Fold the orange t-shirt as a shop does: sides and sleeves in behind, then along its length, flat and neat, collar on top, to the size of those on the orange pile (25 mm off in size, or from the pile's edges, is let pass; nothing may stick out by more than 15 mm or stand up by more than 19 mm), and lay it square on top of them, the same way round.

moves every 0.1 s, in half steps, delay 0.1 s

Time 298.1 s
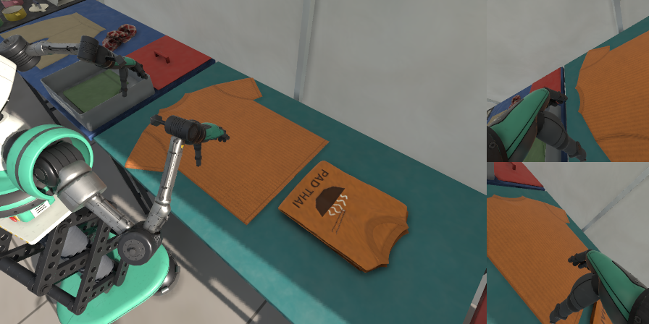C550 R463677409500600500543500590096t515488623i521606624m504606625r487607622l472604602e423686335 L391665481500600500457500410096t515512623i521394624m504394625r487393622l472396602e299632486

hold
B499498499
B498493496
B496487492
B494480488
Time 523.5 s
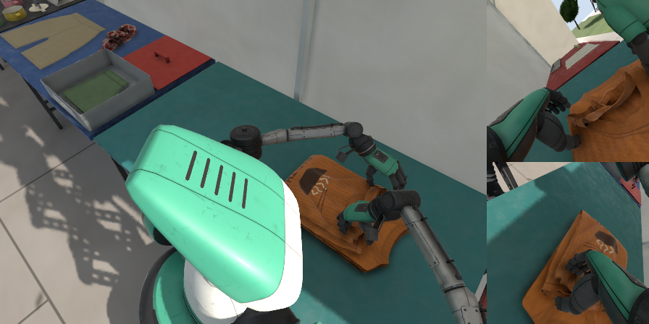C550 R571705347521596482427528563057t515511624i521583626m504583625r488583622l472586609e591651260 L604705386523595480428531562057t515490625i521418626m504417626r488417622l473414609e494669406

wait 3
R500500500
hold
R500502500 L500500500
R500502498 L500502500
R500504498
hold
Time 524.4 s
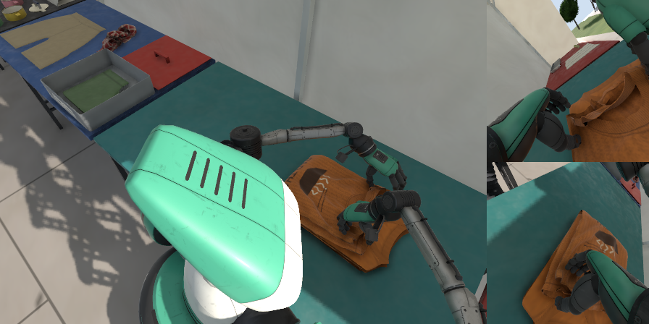C550 R571706346521596482428528563057t515511624i521583626m504583625r488583622l472586609e591651260 L604706386523595480428530562057t515490625i521418626m504417626r488417622l473414609e494669406

R500502500 L500500498
R500502500
R500504498 L500502498t499499500
hold
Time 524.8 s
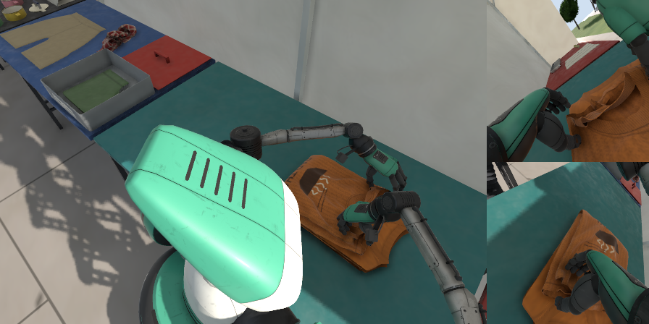C550 R571706346521596482428528563057t515511624i521583626m504583625r488583622l472586609e591652259 L604706386523595480428530562057t515490625i521418626m504417626r488417622l473414609e494669406

R502502498
R500502500 L500500500
R500504500
L500502500
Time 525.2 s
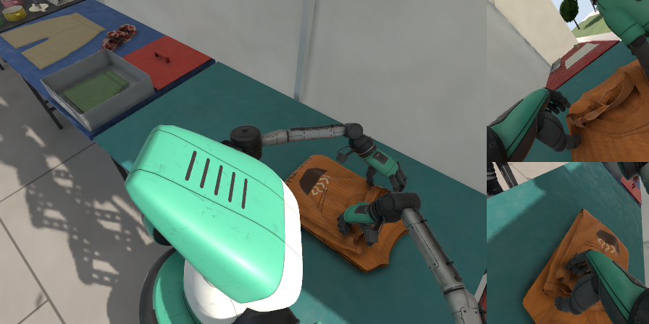C550 R571707346521596482428528563057t515511624i521583626m504583625r488583622l472586609e591652259 L604706386523595480428530562057t515489625i521418626m504417626r488417622l473414609e494669406

R500502498
hold
Lt501499499
Rm500499500
Ri500500499
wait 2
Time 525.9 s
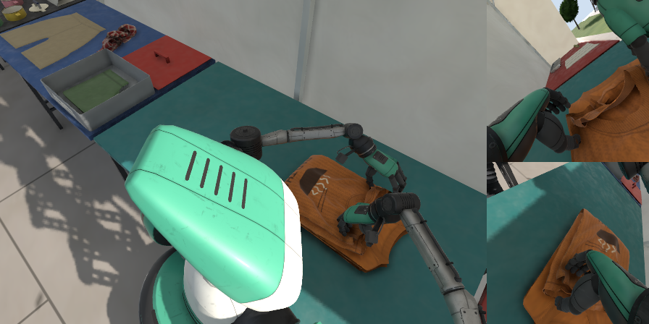C550 R571707346521596482428528563057t515511624i521583625m504583625r488583622l472586609e591652259 L604706386523595480428530562057t515489624i521418626m504417626r488417622l473414609e494669406

hold
R502502500 L500500498t500500501
L500502498
R500504498i500500501
hold
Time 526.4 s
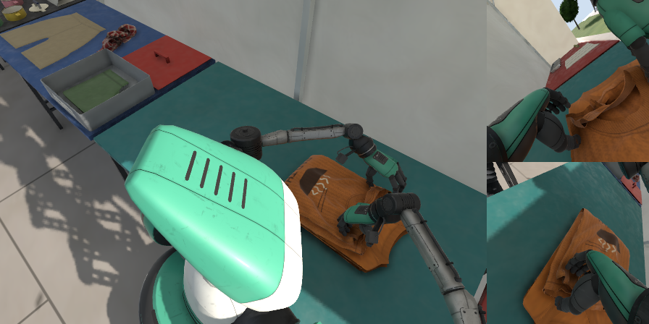C550 R571708346521596482427528563057t515511624i521583625m504583625r488583622l472586609e591652259 L604706386523595480428530562057t515490624i521418626m504417626r488417622l473414609e494669406

hold
R500502500 L500502500
Lt500499500
hold
R502502498m500501500 L500500498
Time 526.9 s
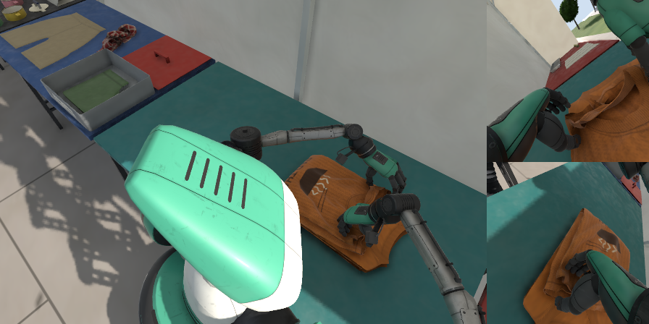C550 R571708346521596482427528563057t515511624i521583626m504583625r488583622l472586609e591652259 L604707386523595480428530562057t515490625i521418626m504417626r488417622l473414609e494669406

L502502498
Rm500501501
R500502498500500500500
L502500498
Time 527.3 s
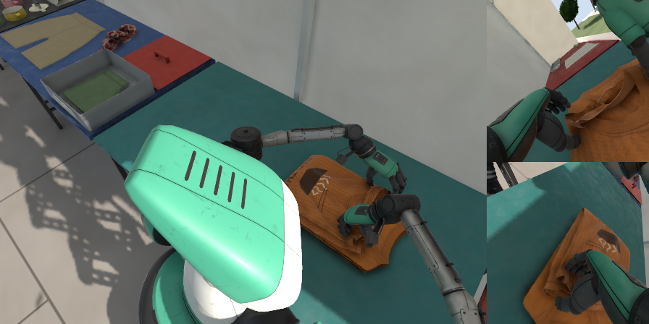C550 R572708346521596482427528563057t515511624i521583626m504583625r488583622l472586609e591653259 L604707386523595480428530563057t515490625i521418626m504417626r488417622l473414609e495670405

R503502496m499500500 L503502496
R505502495i500499500 L505502495
R505502493 L505500495
R505502491m500499500 L507500493
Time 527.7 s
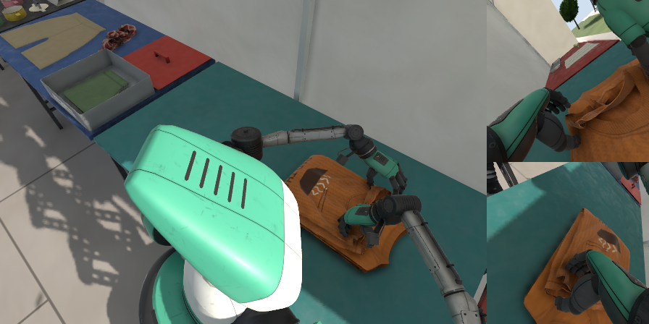C550 R572708346521596482427527563058t515511624i521583626m503584626r488583622l472586609e591653258 L604707386523595480428530562057t515490625i521418626m504417626r488417622l473414609e495670405

R505500491 L507500493t501498500
R505500491 L507500493
R507500491 L507500493
R507502491 L507500491
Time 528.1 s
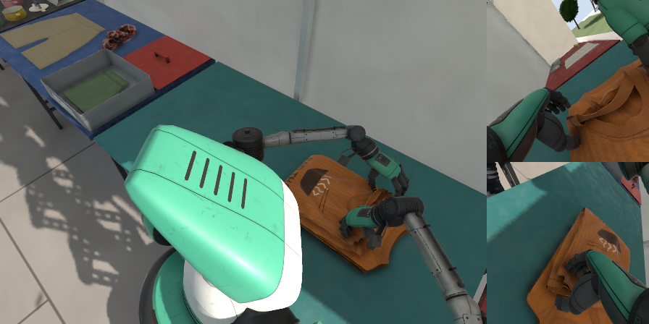C550 R573708344521596482427527563057t515511624i521583626m503583626r488583622l472586609e591653257 L606707384523595480428530562058t515490625i521418626m504417626r488417622l473414609e496669404

R505500491i500499499m501499499 L507500493
R505500491 L505500495t501497500
R505500493 L505500495
R503502494i500499500 L505500495
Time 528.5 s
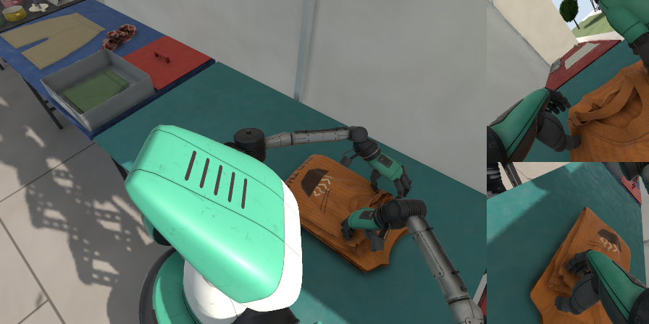C550 R574708342521596482427527563057t515511624i521583625m504582625r488583622l472586609e591653255 L607707383523595480428530562058t515490625i521418626m504417626r488417622l473414609e497669404

R503500496 L505502495
R503500496m500500501
Ri500499501m500501501
Lt500498500
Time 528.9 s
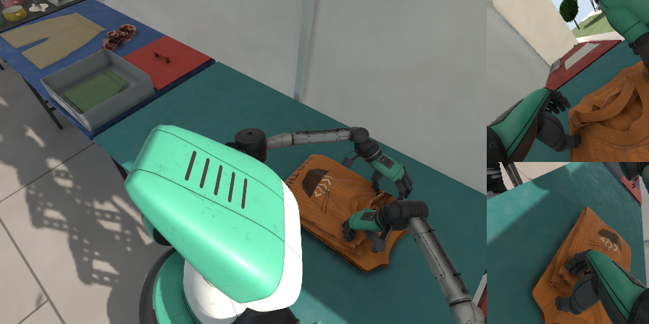C550 R574708342521596482427527563057t515511624i521583625m504582625r488583622l472586609e591653254 L607707382523595480428530563057t515489624i521418626m504417626r488417622l473414609e498669403

hold
Ri500498500
hold
Lt499498499
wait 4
Lt500500501
Rm499500500
Lt500500501
hold
Lt500501500
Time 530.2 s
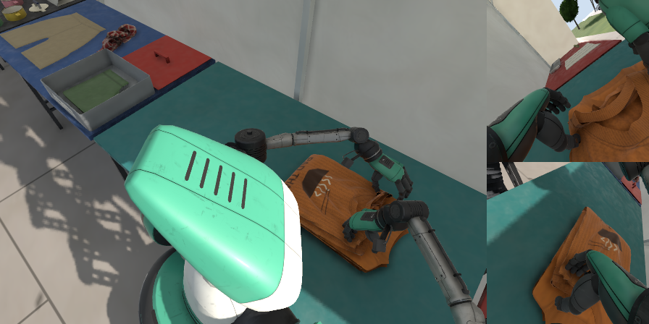C550 R574708342521596482427527563057t515511624i521582625m503583625r488583622l472586609e591653254 L607707382523595480428530562056t515489624i521418626m504417626r488417622l473414609e498669403

hold
Ri501499500
L500500500
R500502500m501500500 Lt500501500
Rm501500499 L500502500
R500504500 L502504500
R502504498i499500500
L500504498
hold
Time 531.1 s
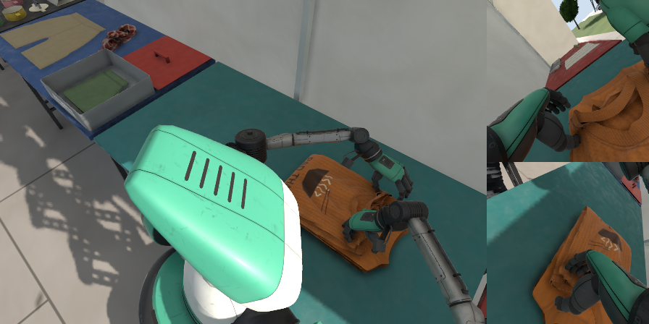C550 R574708342521596482427527563057t515511624i521582625m504583624r488583622l472586609e591653254 L608707382523595480428530562056t515489624i521418626m504417626r488417622l473414609e498670403

R502504500m500501501 Lt500501500
L502504500
R502504498
R503504496 L502504498
R505504497 L505506497t500501500
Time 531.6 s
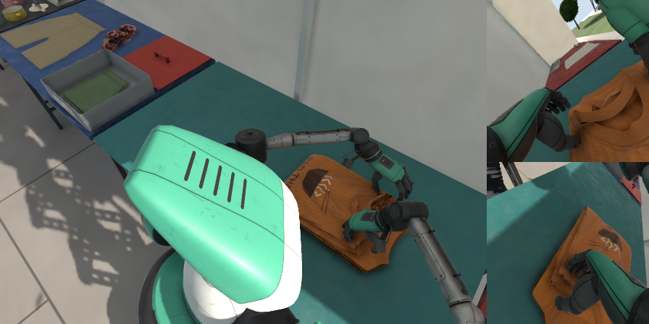C550 R574708342521596482427527563057t515511624i521583625m504583625r488583622l472586609e591653254 L608707382523595480428530563057t515489624i521418626m504417626r488417622l473414609e498670403

R505504495i500501500
R507504493i500500499 L505504497
R507504493i500499500 L507504495
R507504493 L509504493
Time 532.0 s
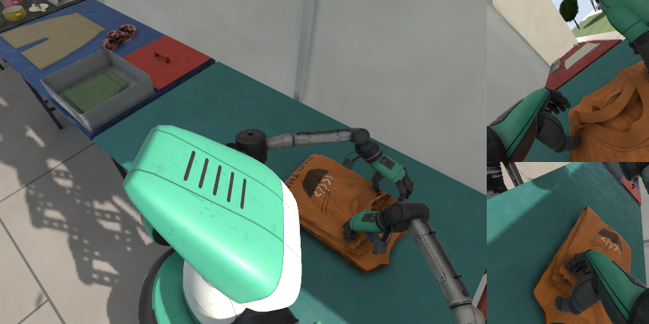C550 R575708341521596483427527563058t515511624i521584625m504584625r488583622l472586609e591653253 L608707382523595480428530562058t515491624i521418626m504417626r488417622l473414609e499670403

R507504491m500499500 L509504493t500498500
R508504489 L507504493
R508502489i500497500 L507502491t500496500
R508502489i500496500 L509502491
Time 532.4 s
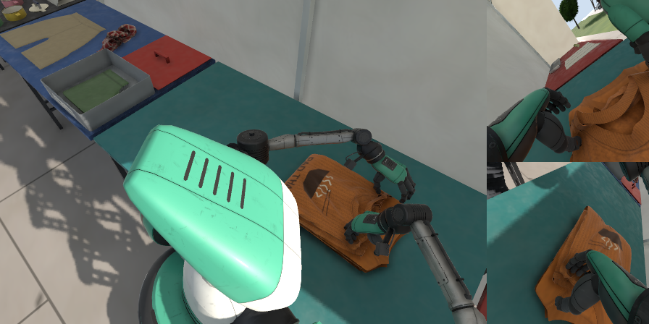C550 R576708340521596483427527563059t515511624i521585625m504584625r488583622l472586609e591654252 L609707381522595480428530563060t515493624i521418626m504417626r488417622l473414609e500669402

R507504491m500499500 L509502491t500495501
R507504491i501496500 L509502493
R507502491 L507502493t501494501
R507502491i501496500 L507502493t501494500
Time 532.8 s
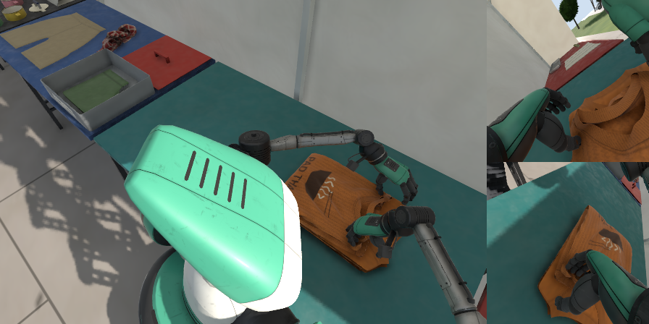C550 R577708338521596482427527563058t515511624i521584625m504583625r488583622l472586609e591654250 L610707380522595480428530563059t515491625i521418626m504417626r488417622l473414609e501669401

R507502493 L507502493
R507502493 L507502493
R505502493m499499501 L505502493t500497499
R505504495i499498501 L505502495
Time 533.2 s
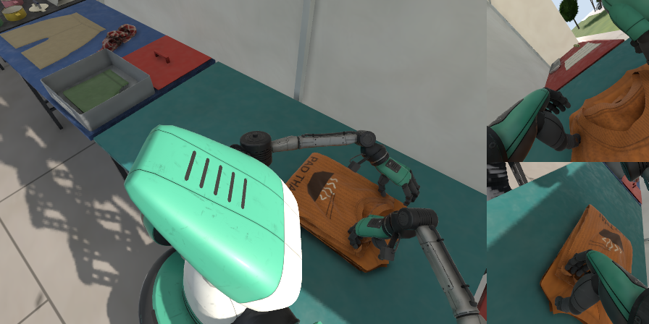C550 R578708337521596482427527563057t515511624i522582625m504583625r488583622l472586609e591654249 L612707379522595480428530563056t515488625i521418626m504417626r488417622l473414609e502669400

hold
R502502498i499499500
Rm500499500 Lt500499500
hold
Rm501500499 Lt500500501
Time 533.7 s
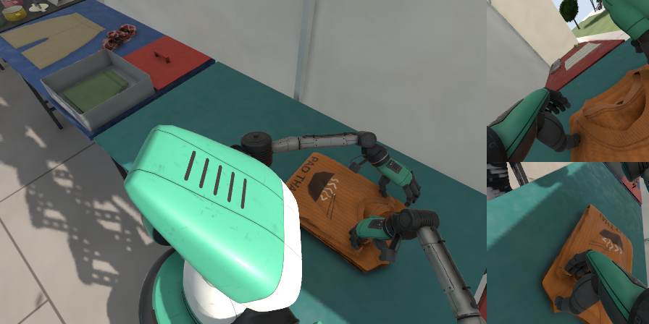C550 R578708336521596482427527563056t515511624i521582625m504583625r487583622l472586609e591654249 L612707378523595480428530562056t515488624i521418626m504417626r488417622l473414609e502669399

Ri500499500 Lt500500501
Ri500500501
Ri500500501 Lt500500499
Ri500499500
Ri500500499
Lt500501500
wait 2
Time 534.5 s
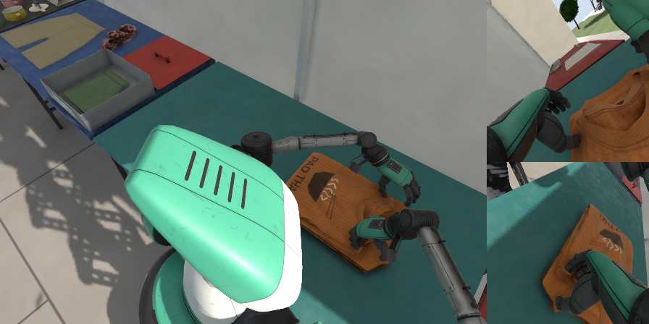C550 R578708336521596482427527563057t515511624i521583625m504583625r487583622l472586609e591654249 L612707378523595480428530562056t515489624i521418626m504417626r488417622l473414609e502669399

hold
hold
Lt500501501
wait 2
Rm500500501
hold
Lt500502500
hold
Ri500500501
R502504500
L502504500
R502506498
L502506498
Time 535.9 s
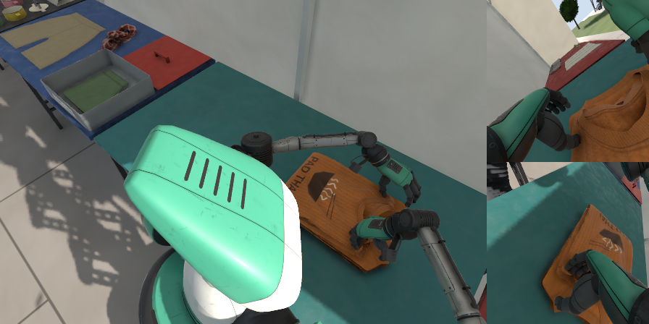C550 R578708336521596482427527563057t515511624i521583626m504583626r487583622l472586609e591654249 L612707378523595480428530562057t515489625i521418626m504417626r488417622l473414609e503669399

R502504498 Lt499502499
R505504497m500500499 L503506496
R505506495i500500499 L505506497
R507504493 L507504495
R507504493 L507504495
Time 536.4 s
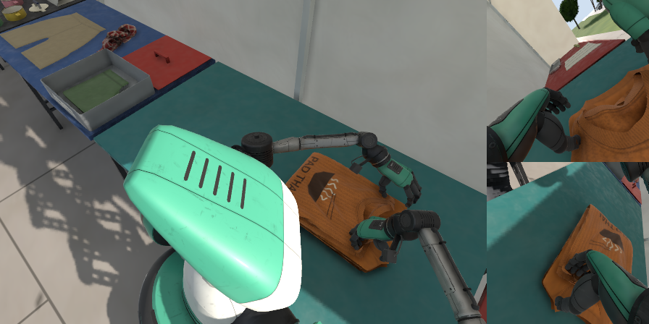C550 R578708336521596483427527563058t515511624i521584625m504583625r487583622l472586609e590654248 L612707377523595480428530562058t515491624i521418626m504417626r488417622l473414609e503669399

R507504493 L509504493
R507504493 L509504493t500498501
R509504491i500497500 L509504493
R509504491 L509504493t500495501
